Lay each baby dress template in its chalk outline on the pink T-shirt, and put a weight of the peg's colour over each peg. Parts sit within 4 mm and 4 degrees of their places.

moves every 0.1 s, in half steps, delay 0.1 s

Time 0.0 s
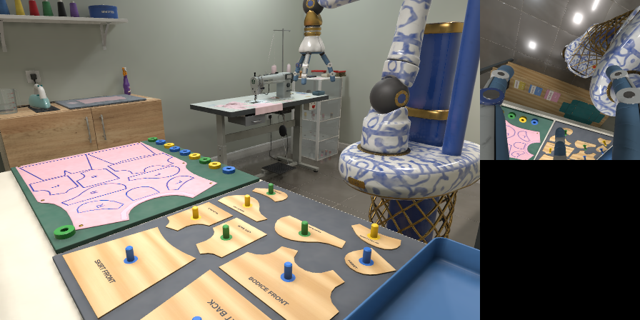C518 R570524559500600500552500415142t500418647i571541647m429541647e640454517

hold
R499500494500504500500t500506500i495497500m505497500
R496500486500512500500t500512500i490494500m510494500
R493500479500520500500t500511500i490494500m510494500
R490502471500526500500t500509499i491495499m509495499
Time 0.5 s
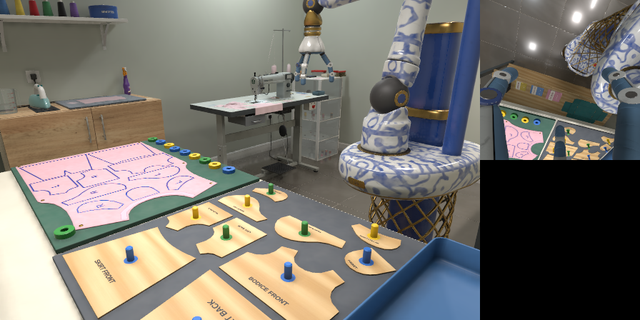C518 R569524556500600500545500411126t500429647i562536647m438536647e640454516

R487504466500532500500t500506500i491495500m509495500
R486506462500536500500t500505500i490495500m510495500
R486508460500536500500t500506500i490494500m510494500
R486510460498538500500t500507500i490494500m510494500
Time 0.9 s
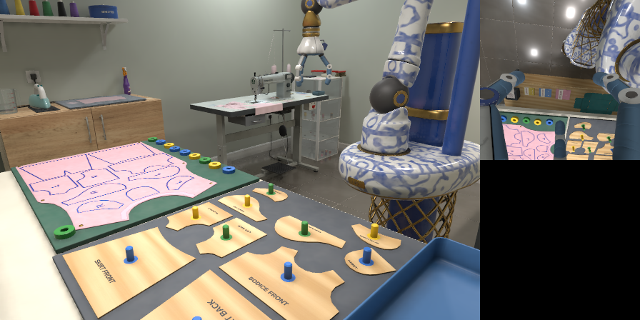C518 R566525548500600501520501402105t500436647i551530647m449530647e640454514

R486512460498538500500t500508500i490494500m510494500
R484514458500538500500t500508500i490494500m510494500
R486516458500538500500t500508500i490494500m510494500
R486520460498538500500t500508500i490494500m510494500
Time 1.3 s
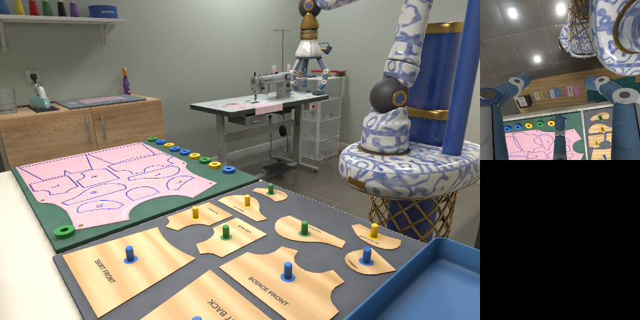C518 R563529539500600501491501400080t500446647i539523647m461523647e639453511

R486522458498538500500t500509500i489494500m511494500
R486522458500538500500t500510500i489494500m511494500
R488524459500538502500t500512500i489494500m511494500
R488528459498538502500t500512500i489494500m511494500
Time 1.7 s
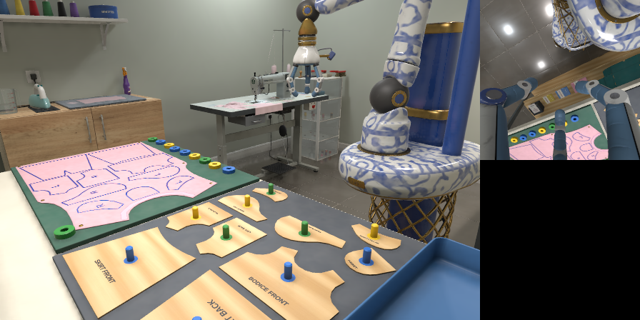C518 R560534529500600501463501407054t500458647i527516647m473516647e637452510

R488530457498538500500t500512500i495497500m505497500
R488532457500538500500t500513500i495497500m505497500
R490534457500536500500t500513500i497498500m503498500
R492536459498538500500t500502499i496497498m504497498
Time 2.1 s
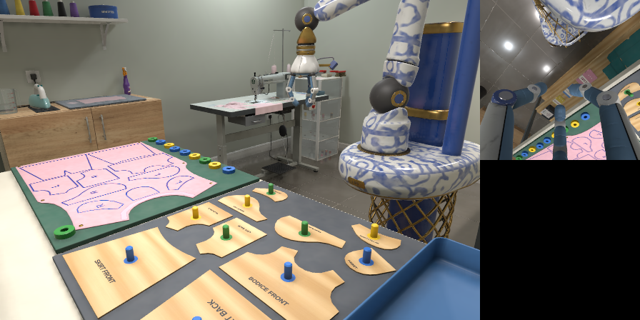C518 R557541520501600501438501422032t500473647i520512647m480512647e633452508

R490538459498538500500t500504498i491495497m509495497
R492540457498538502500t500501500i499500500m501500500
R492542457500538502500t500505499i497498499m503498499
R494544458500538500500t500507499i495497498m505497498
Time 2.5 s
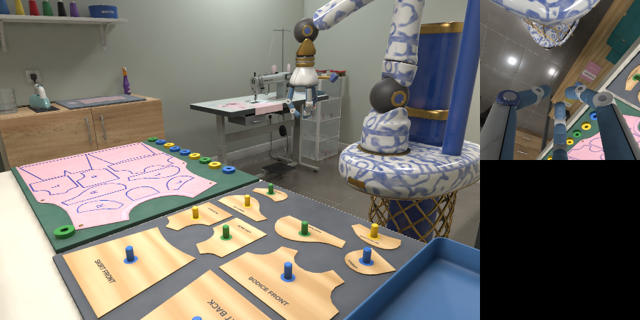C518 R555550511500600501418501443023t500477646i516509646m484509646e628451506

R494548456498538500500t500502501i503501501m497501501
R494550456498538502500t500501500i499500500m501500500
R496550458498538502500t500498501i505503502m495503502
R496552456498538500500
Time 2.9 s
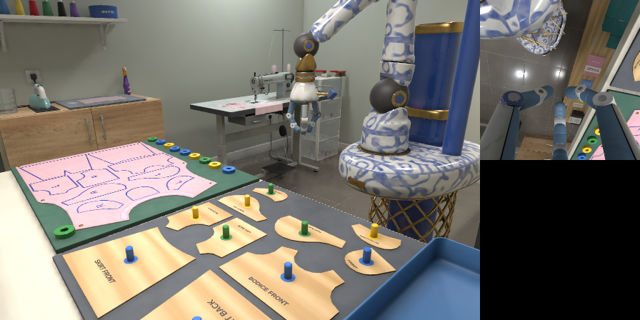C518 R553561501500600500405500469020t500480646i515509646m485509646e619451504

R496552460500534500500
R495546464500530500500
R498538470498526502500
R499528480498518502500
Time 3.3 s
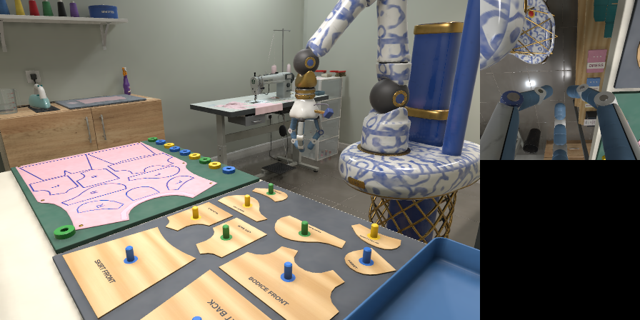C518 R552572493500600500400500492025t500479646i518510646m482510646e609451502

R501516490498510500500
hold
R500500500
R500500500500500500500
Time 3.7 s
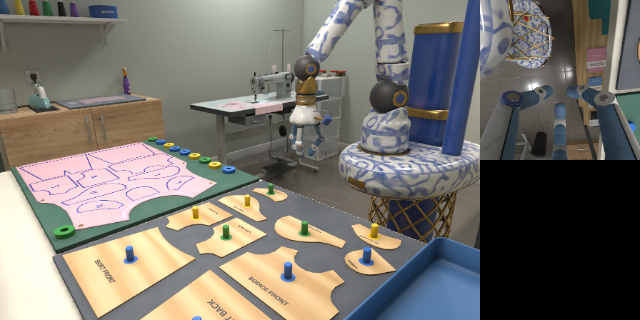C518 R552574492500600500400500497025t500479646i518510646m482510646e607452501

hold
hold
B501500506
B502500519
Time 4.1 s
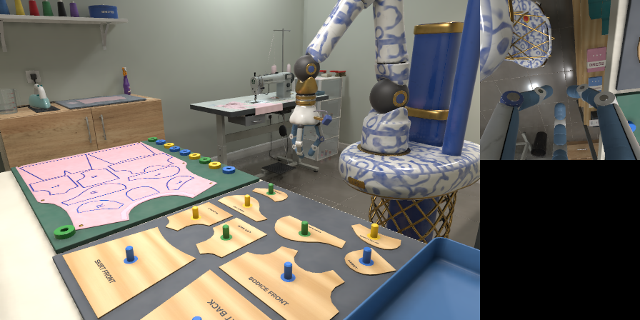C518 R552574491500600500400500496025t500479646i518510646m482510646e607452501

B503500532
B502500532
B502501520
B505501510
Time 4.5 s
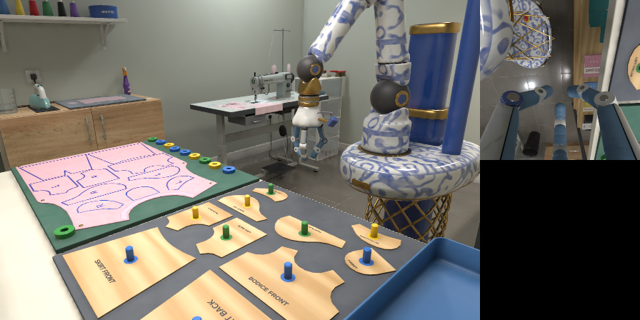C518 R554574484500600500401500488025t500479646i518510646m482510646e607452498

B512500513
R498500498 B519500520
B520501521
B512501513
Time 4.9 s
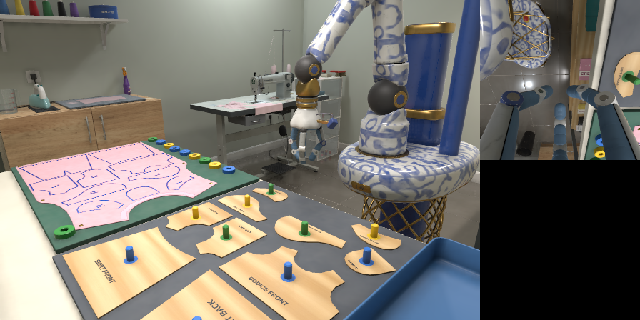C518 R549574475500600500401500483025t500479646i518510646m482510646e602452492

B507500504
B511500500
B522500499
B531500499
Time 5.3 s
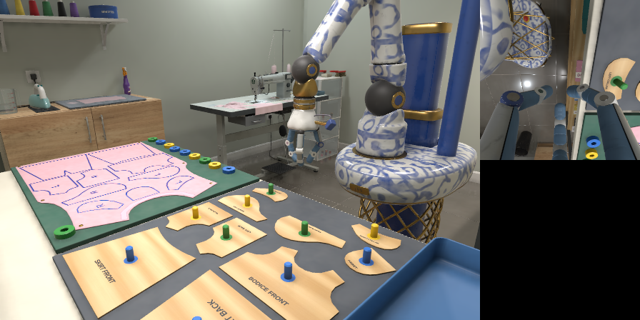C518 R546574471500600500402500482025t500479646i518510646m482510646e598452488

B538500500
B540500500
B540500500
B537500500
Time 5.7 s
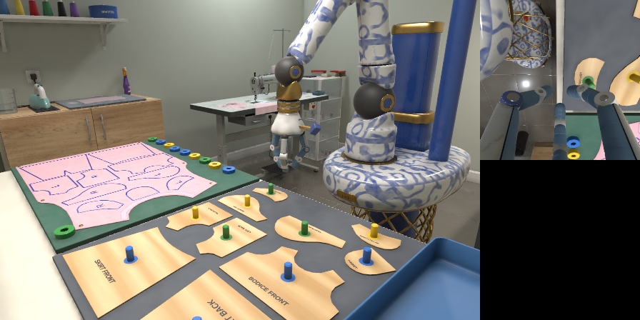C518 R532574460500600500402500482025t500479646i518510646m482510646e585452477

B531500500
B523500500
B512500500
hold
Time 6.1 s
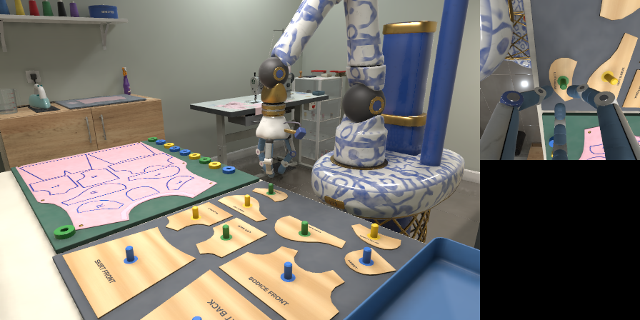C518 R524574453500600500402500482025t500479646i518510646m482510646e577452471

hold
hold
hold
R498516498
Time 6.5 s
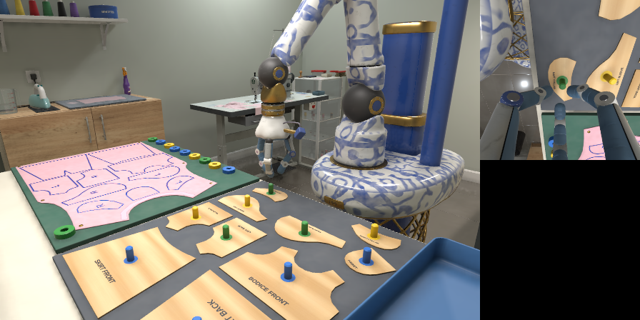C518 R525574454500600500402500482025t500479646i518510646m482510646e577452471

R494534499
R492544497
R494544499t500502500i498499500m502499500
R498534498t500504500i496498500m504498500
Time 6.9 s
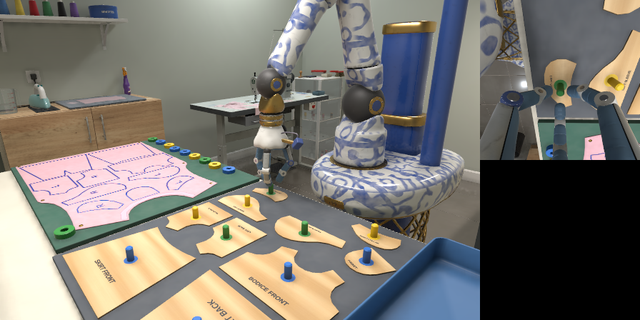C518 R523583453501600500402501482025t500479646i518510646m482510646e568454468

R500518500t500504500
R500508500t500504500i496497500m504497500
Rt500504500i496497500m504497500
Rt500504500i496497500m504497500
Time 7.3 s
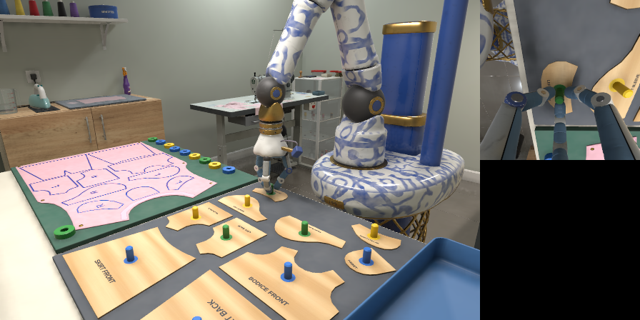C518 R523586453500600500402500483014t500484646i513507647m487507647e565455467

Rt500504500i496498500m504498500
R500496500t500501500i499499499m501499499
R500478500t500503498i495497497m505497497
R498458502t500506496i491495494m509495494
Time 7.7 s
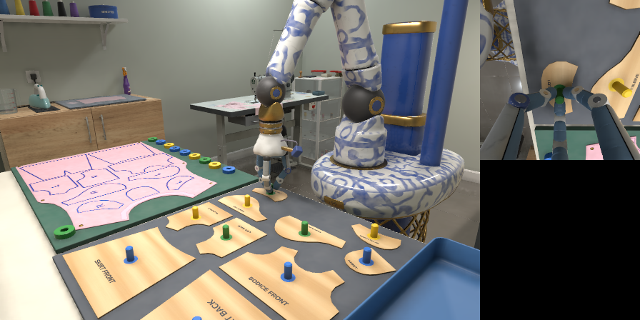C518 R523584453500600500402500483011t500486647i512506647m488506647e567454467

R490442503500492500500t500507496i490495494m510495494
R479440505500482500500i491495495m509495495
R467458509500472500500
R461480512500466500500
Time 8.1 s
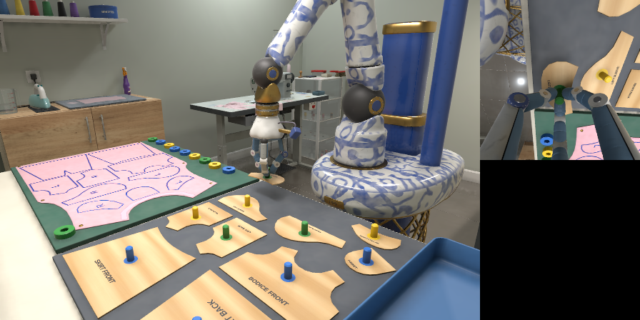C518 R519572455500600499405500470009t500486646i511506646m489506646e575452471

R458494514502462500500
R458498514502462500500
R457500512500462500500
R457500512500462500500
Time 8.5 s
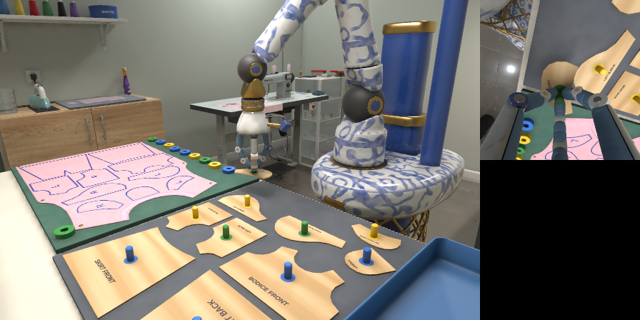C518 R510571458501600500417500444009t500487646i511506646m489506646e568453470

R457500512500462500500
R457500512500462500500
R458498514500464502500
R458498514500464502500
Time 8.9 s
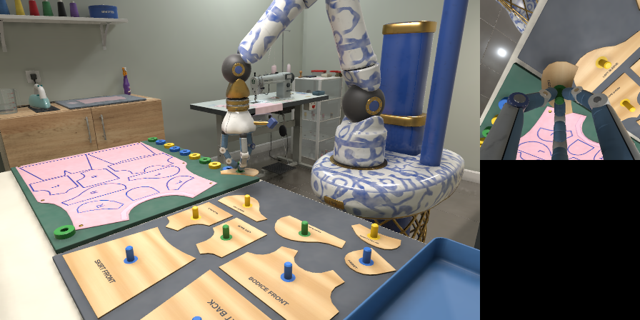C518 R500571461501600499436500423009t500487646i511506646m489506646e561456470

R459500512500462500500
R459500512502462500500
R457500512502462502500
R458500514500464502500
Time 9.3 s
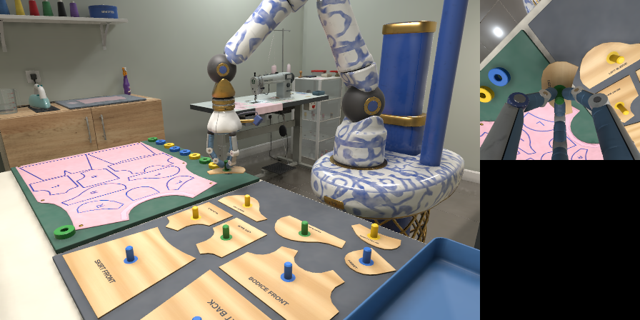C518 R491571463501600500461500408009t500486646i511506646m489506646e555458471

R458500514500464500500
R459500512500462500500
R459500512500462500500
R457500512500462500500
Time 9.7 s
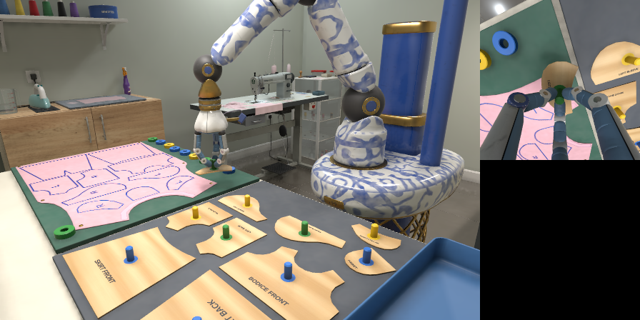C518 R482571466501600500489500401009t500487646i511506646m489506646e548462473

R458500514500464500500
R458500514500464502500
R459500512500462502500
R459500512500462500500
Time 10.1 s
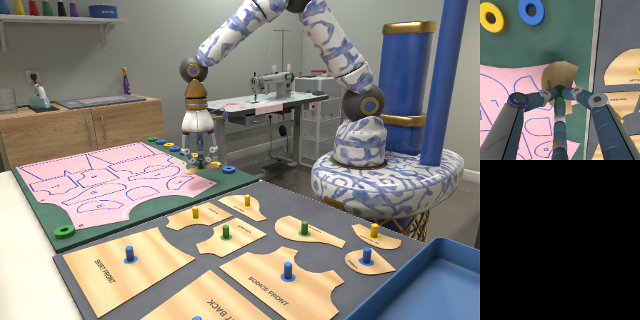C518 R473571470501600500517500401009t500486646i511506646m489506646e541466476

R457500512500462500500
R457500512500464502500
R459500512500464502500
R460500514500464500500
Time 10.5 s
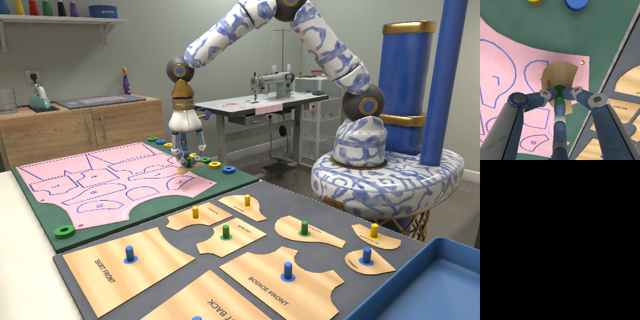C518 R463572473500600500544500410009t500486646i511506646m489506646e535471479

R461504512500466500500
R467508509500472500500
R479518505500480500500
R488524504500488502500
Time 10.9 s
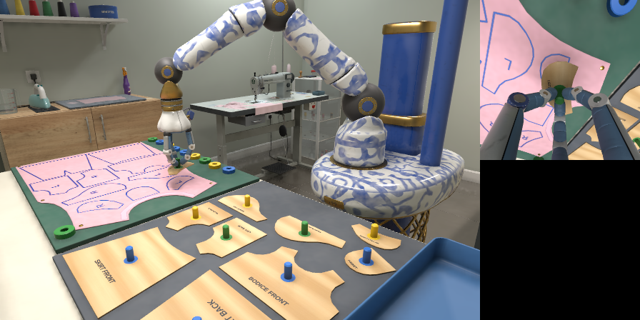C518 R457574475501600500562499422009t500486646i511506646m489506646e529476481

R494518503500494502500
hold
R500500500
hold
R500504500
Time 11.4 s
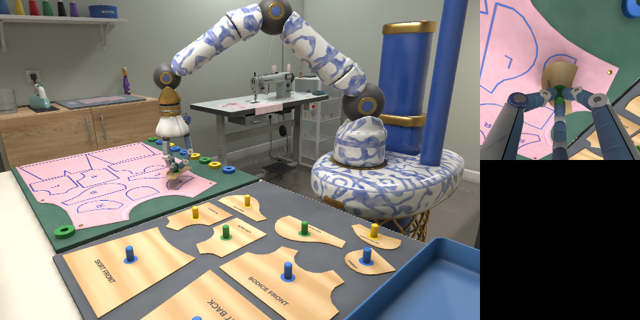C518 R456576475500600500564500423009t500487646i511506646m489506646e528477481

R500524502t500507497i492494496m508495496
R501544506t500505498i494496497m506496497
R501538504t500502499i498499499m502499499
R500522502t500499500i500501500m500501500
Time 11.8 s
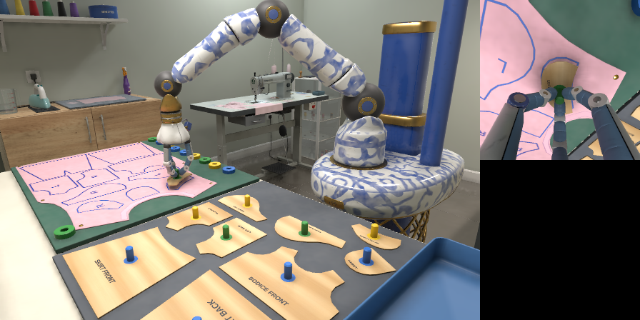C518 R456583476500600500564500423010t500486646i511506646m489506646e526480482

R502508500t500499500i501501500m499501500
Rt500498500i502501500m498501500
Rt500498500
Rt500495500i505503500m495503500
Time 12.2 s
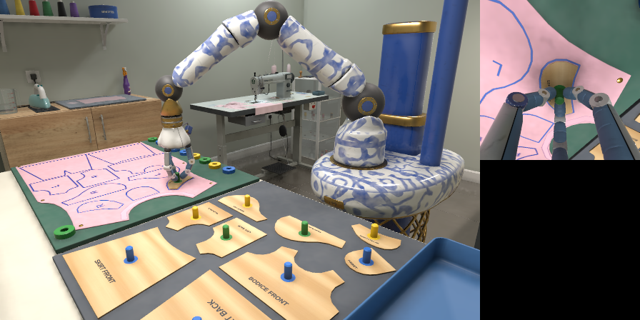C518 R456584476500600500564500423014t500484646i513507646m487507646e526480482

hold
hold
R500486500i502502500
R502466498m499501500
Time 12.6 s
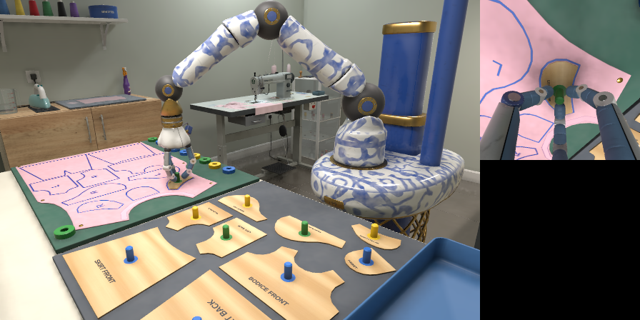C518 R456583476500600500564500423023t500480646i517510646m483510646e526480482

R520460485t500499500i501501500
R542464470
R562472452
R574486443
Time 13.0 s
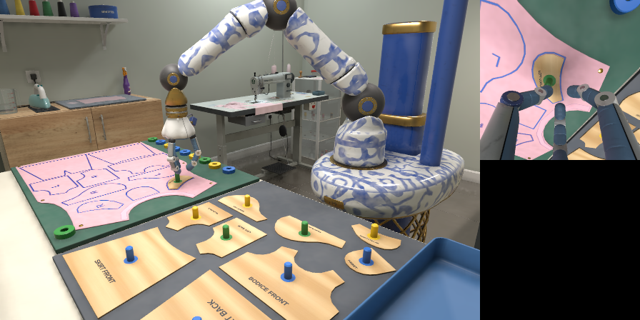C518 R464575469500600500564500423025t500479646i518511646m482510646e534472479

R580496440
R582498439
R582498437
R582500437
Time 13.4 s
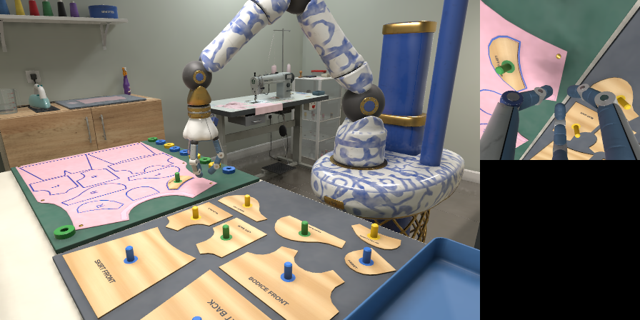C518 R482575456500600501564501423025t500479646i518511646m482510646e545463473

R582500437
R580500440498500498500
R574500443
R567502450
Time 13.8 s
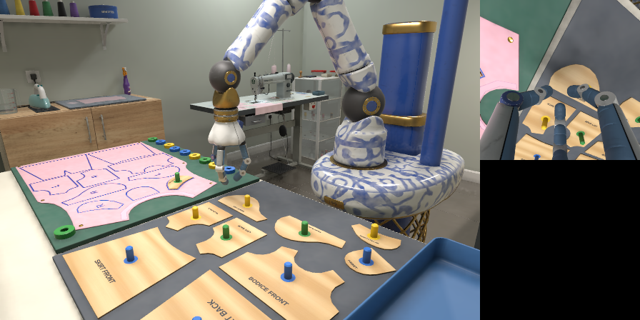C518 R499575442500600500564500423025t500479646i518511646m482510646e554459469

R551506462
R533512475
R516510486
R505504495500500500500
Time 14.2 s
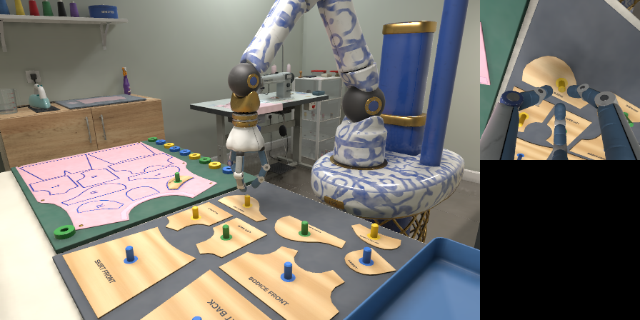C518 R507577436500600500564500423025t500479646i518511646m482510646e557458467

R502500500
hold
hold
R498520500
R498544500498500498500i500499500
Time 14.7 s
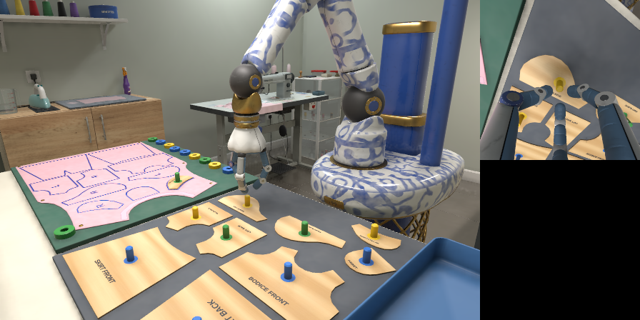C518 R507577436500600500564500423025t500479646i518511646m482510646e556458466

R498544500t500504500i496497500m504498500
R500526500498500500500
R500512500t500504500m504498500
Rt500504500i496498500m504497500
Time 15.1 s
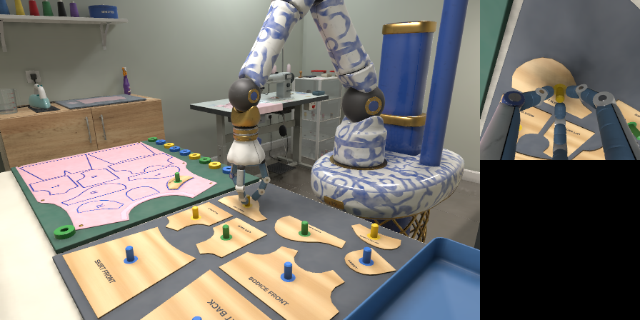C518 R507585436501600499564499423019t500482646i515509646m485509646e551461465

R500500500t500504500i496498500m504497500
Rt500504500i496498500m504497500
Rt500504500i496498500m504498500
Rt500501499i497499498m503499498
